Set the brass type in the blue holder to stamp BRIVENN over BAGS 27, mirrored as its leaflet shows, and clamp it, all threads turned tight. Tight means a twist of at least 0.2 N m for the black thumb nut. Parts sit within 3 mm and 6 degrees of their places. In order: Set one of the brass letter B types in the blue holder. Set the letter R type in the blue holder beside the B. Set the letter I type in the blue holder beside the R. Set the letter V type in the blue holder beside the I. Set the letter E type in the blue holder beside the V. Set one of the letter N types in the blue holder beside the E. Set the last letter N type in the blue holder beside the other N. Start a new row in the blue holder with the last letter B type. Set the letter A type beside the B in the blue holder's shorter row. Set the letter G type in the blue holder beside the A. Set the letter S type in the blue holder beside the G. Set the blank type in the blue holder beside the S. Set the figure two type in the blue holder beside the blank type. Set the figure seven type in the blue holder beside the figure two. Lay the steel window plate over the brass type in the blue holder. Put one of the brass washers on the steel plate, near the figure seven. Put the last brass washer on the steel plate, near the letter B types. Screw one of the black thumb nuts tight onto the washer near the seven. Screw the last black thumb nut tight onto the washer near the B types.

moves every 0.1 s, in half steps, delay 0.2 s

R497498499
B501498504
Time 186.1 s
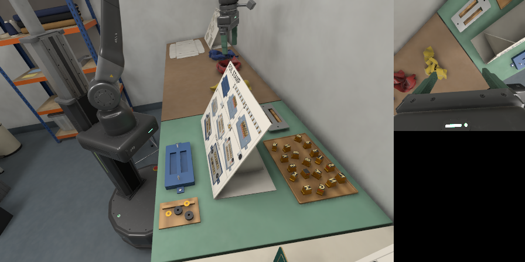C538 R530564464500600500454500411110e442481448

B504491514
B509482528
B513474542
B517467553
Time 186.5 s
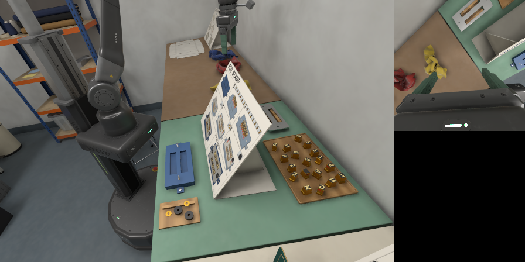C538 R529564466500600500457500410110e442481447

B521462562
B523458569
B524456573
B524455574
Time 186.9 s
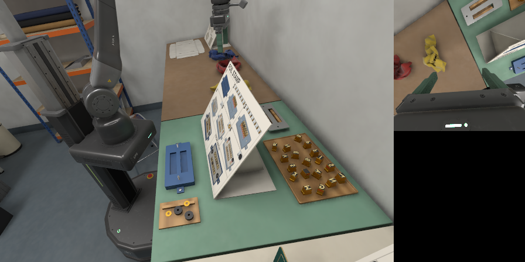C538 R523564473500600500473500404110e440481440

B524456572
B522459566
B519464559
B516471549
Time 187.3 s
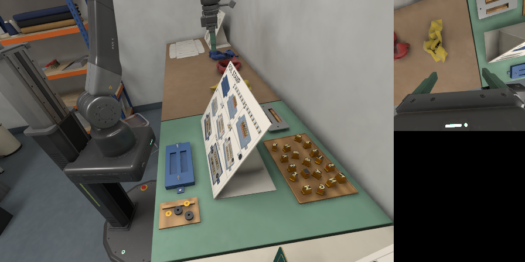C538 R513564481500600500495500400110e439481431

B512478537
B507486523
B503494510
hold
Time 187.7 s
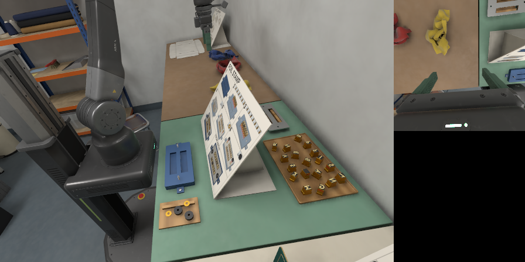C538 R507564485500600500508500400110e440481425

hold
hold
hold
R505496482500498500460
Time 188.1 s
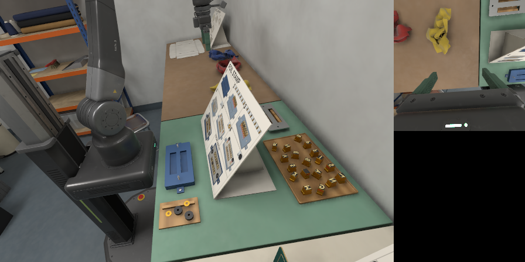C538 R506564485500600500509500400110e440481424

R514494465500496500460
R530486440500494500460
R544478417500490500460
R551470397500488500460
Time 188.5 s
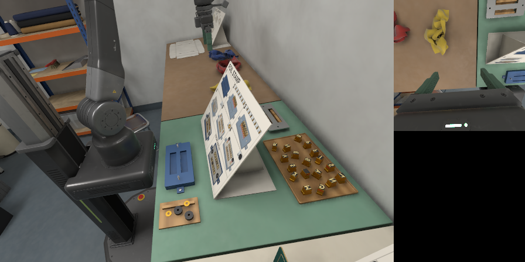C538 R508564480500600500511500401091e441481422

R556468388500486500464
R558468386500486500500
R558474384500486500500
R558478384500486498500
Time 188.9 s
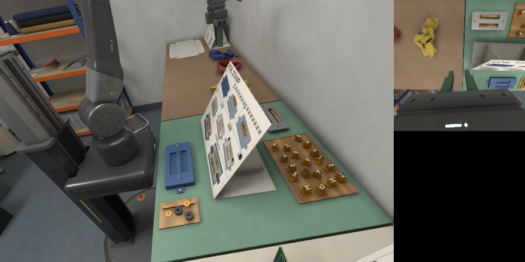C538 R520558458499600500521500402026e442478413

R558486384498486498500
R558502384498484500500
R558520386498484500500
R558536390498486498500
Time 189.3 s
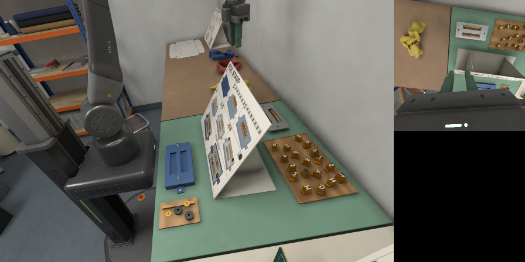C538 R533554433500600500531500405026e446477405

R556548392500486498500
R553556395500486500500
R551562399498486500500
R549570403498486498500
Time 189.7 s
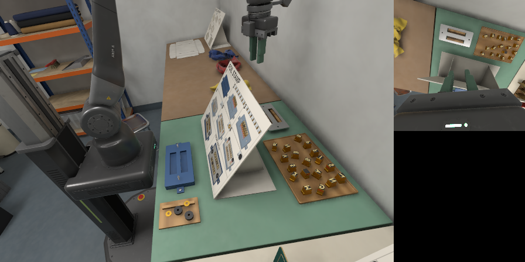C538 R546563409500600501542501409026e455480399

R547574405498486498500
R547578407500486500500
R546582409500486500500
R544586413498486498500
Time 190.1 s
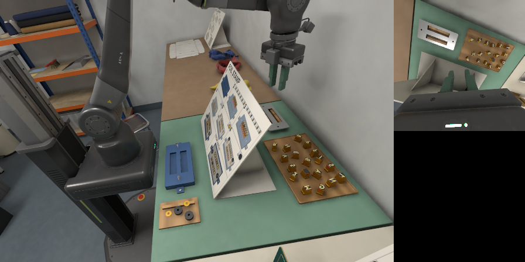C538 R557578388499600500552500414026e468486393

R542590419498486498500
R539594425500486498500
R535600430500486498500
R528598442498486500500
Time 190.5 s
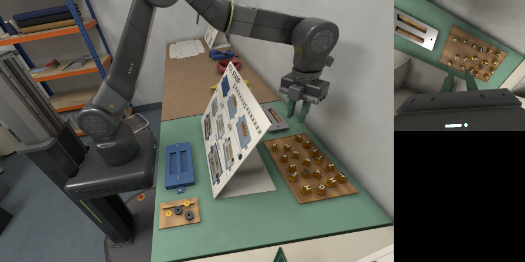C538 R567598369499600500561501420026e483497386

R523590456498488500500
R514568473500492498500
R507542484500496498500
R502518496
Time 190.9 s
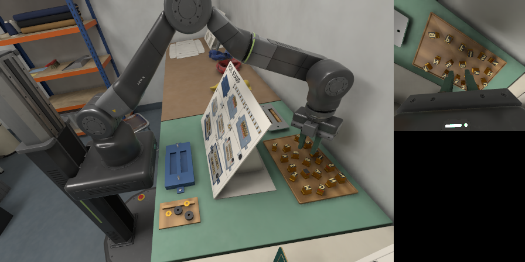C538 R573619357499600500568501427026e496511379

hold
R498498502
hold
hold
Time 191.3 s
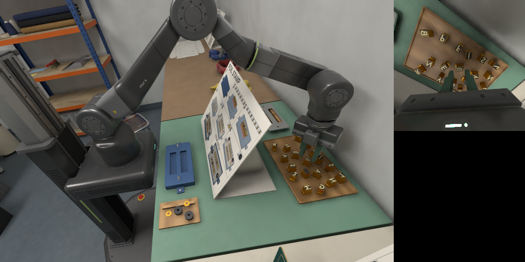C538 R574622356500600500569500427026e499514378

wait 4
R498496502
hold
R496498502
hold
hold
R504512502500498500500
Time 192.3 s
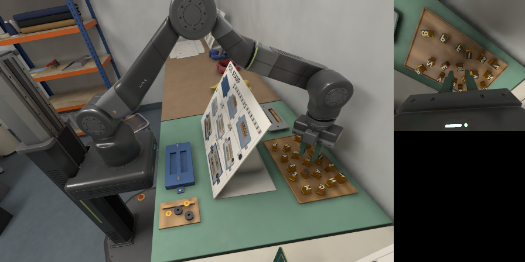C538 R574622356500600500569500427026e498514378

R506528504
R504530504500498500500
R500522502
R498514500
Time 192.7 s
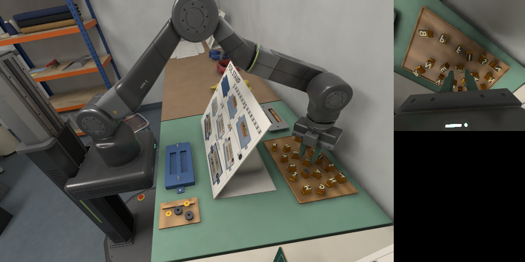C538 R574625356500600500569500428026e500516378

R498508500
hold
hold
R498498500500500500474
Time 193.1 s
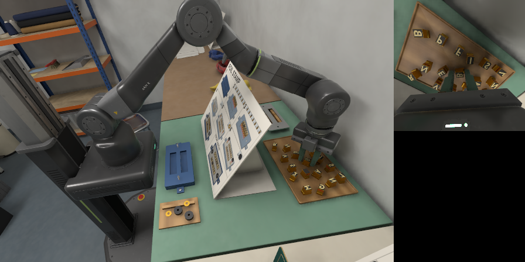C538 R575629356500600500570500428026e501518378

hold
hold
hold
hold
R500498502
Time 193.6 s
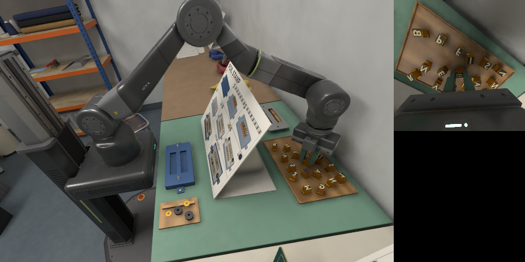C538 R575629356499600500570501428017e501518378

hold
hold
hold
R496482500
R492460501
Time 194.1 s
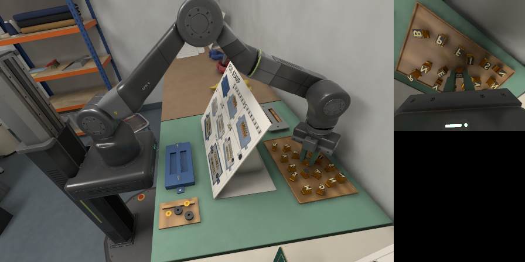C538 R575629356499600500570501428017e501518378

R484426501
R474398502500496500500
R464378501500492500500
R458372503500488500500
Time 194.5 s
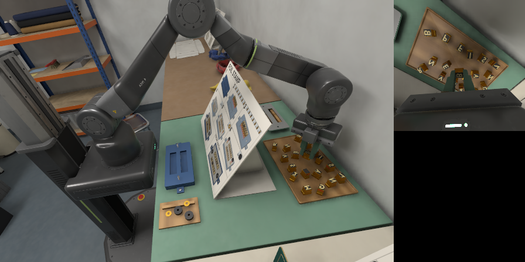C538 R573618356500600500570500429017e498513378

R454370503500482500500
R450370502500480502500
R446372504500478502500
R442376504500478500500
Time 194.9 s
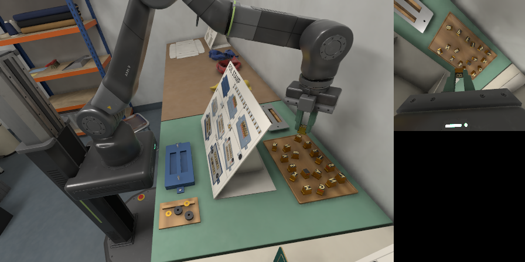C538 R564590357501600500577500437017e483497379

R430382503500478500500
R418390504500478502500
R399414505500478502500
R383444506500480502500
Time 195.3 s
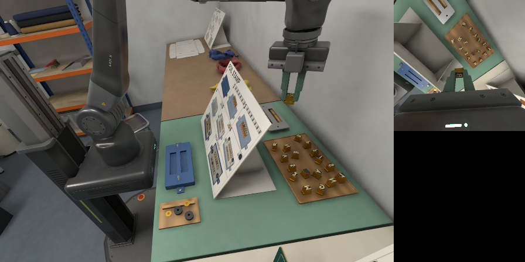C538 R547561357500600500588500452017e460481381

R375490505500480500500
R377534505500478500500
R387568506500478502500
R399588505500478502500
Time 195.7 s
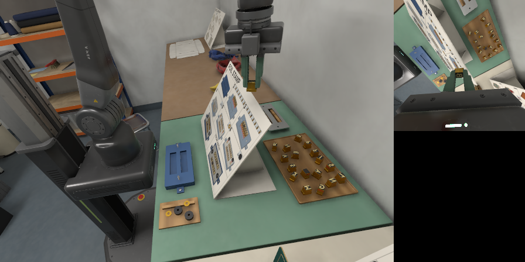C538 R525557358501600500594499465017e441474382

R410600504500478502500
R418606504500480500500
R421610505500480500500
R423612505500478500500
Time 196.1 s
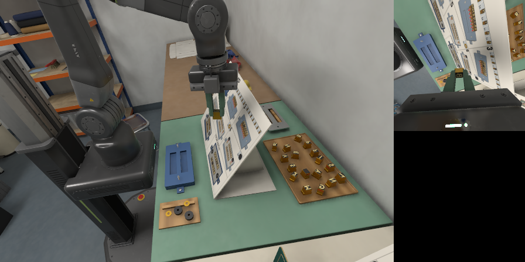C538 R504577359500600500598500481017e428471383

R424612503500478500500
R422608503498480500500
R423600505498480500500
R431588505500482500500
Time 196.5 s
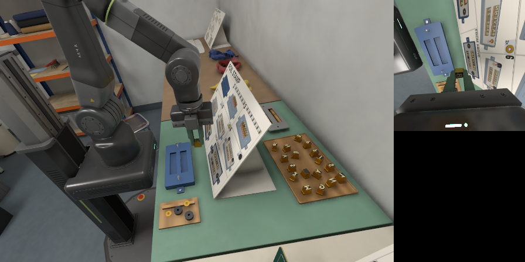C538 R487602360500600500600500497017e431472382

R450562502500488500500
R468536502500492500500
R482516501
hold
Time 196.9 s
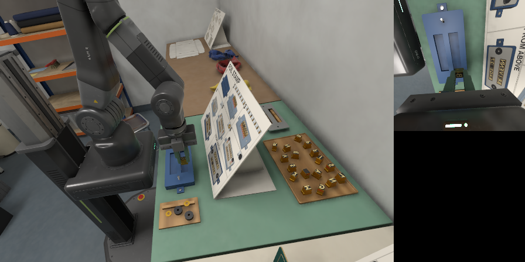C538 R474619361500600500600500508017e443475381

hold
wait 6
R500500500
hold
R500500500
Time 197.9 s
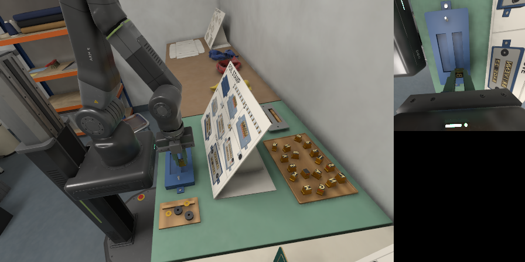C538 R473620361500600500600500509017e445475381

R500500500
hold
R500502500
R500510496
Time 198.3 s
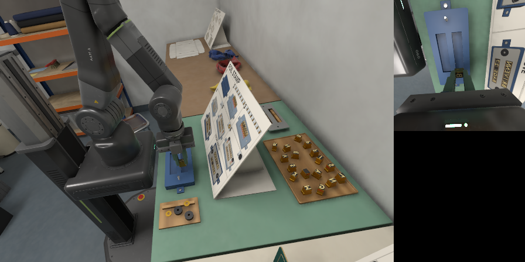C538 R473620361500600500600500509017e445475380

R502518494
R502520496
R500518498
R498516500
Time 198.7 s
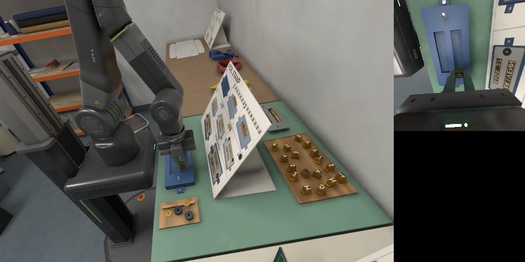C538 R473623360500600500600500509017e449477380

R498514500
R500512498
R502510496
R502506496
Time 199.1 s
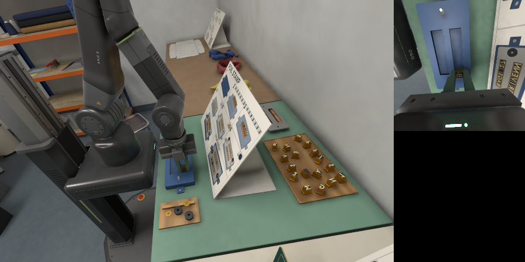C538 R473627359500600500600500509017e456479378

hold
hold
R500502498498502498510
R500502498498502498509
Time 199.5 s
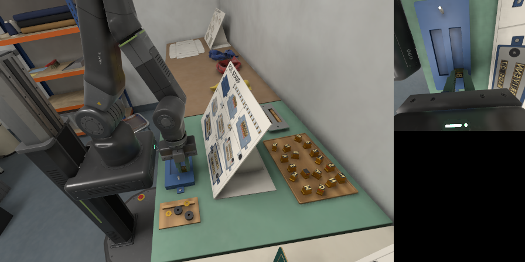C538 R473628359499600500600501510017e457480378

hold
R500500498500500500500
hold
R500500498
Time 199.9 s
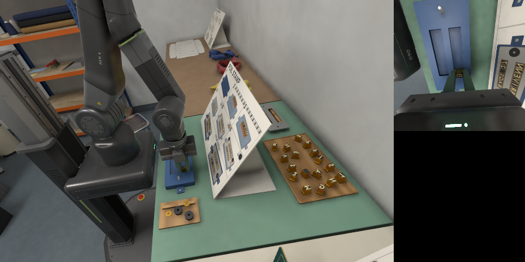C538 R473628359500600500600500509024e457480378

R502492500
R506476502
R518450505
R534420508500498500500
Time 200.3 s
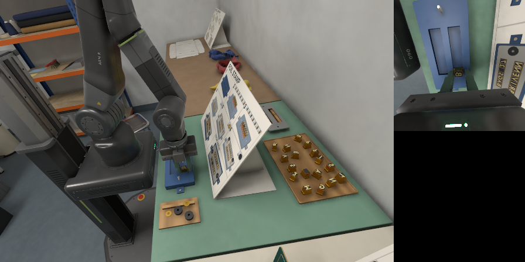C538 R474627359500600500600500509026e456480378

R547398511500494500500
R557386512500488500500
R563382514500482500500
R567382515500478500500
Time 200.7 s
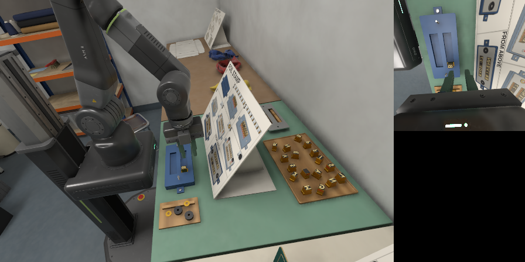C538 R482608361500600500599500512026e438473382

R569384515500476500500
R571386515500476502500
R577390517500476502500
R585396520502474500500
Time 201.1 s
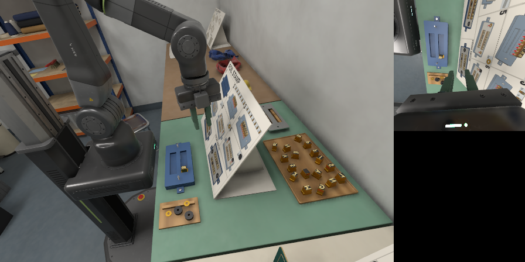C538 R497582364500600499596500528026e424470384

R595406521502474500500
R605420521500476500500
R616446526500476500500
R626476527500474500500
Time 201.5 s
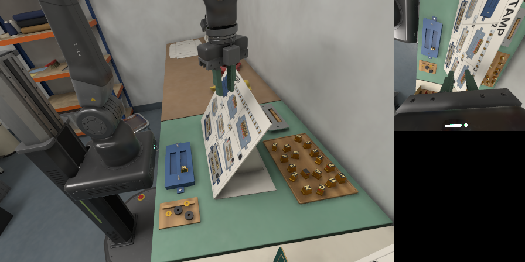C538 R516560368500600500589500545026e428471385

R626514527500474500500
R616552526502476500500
R595586521502476498500
R569612515500474498500
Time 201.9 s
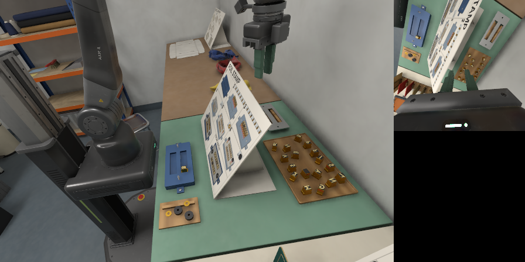C538 R542558374499600499579501561026e450477386

R541626509500474498500
R520634505500476498500
R508638503500476498500
R504640500500476498500
